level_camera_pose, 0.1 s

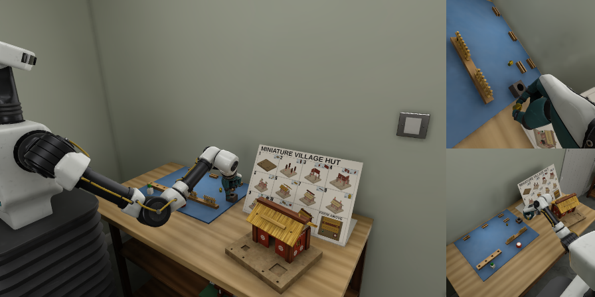R -3 589 1063, 0 100 -1, 14 1 99, 2, tips 15 34 124, 16 58 125, 6 45 64, -10 41 57, -21 41 52. Base. Camera 665, -2 33 94, 100 5 0
R499647516500600499514501599002t500500500i500500500m500500500r500500500l500500500 B500500500

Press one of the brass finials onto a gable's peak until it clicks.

R507639507500600498518502598000t501513496i502488496l500501499
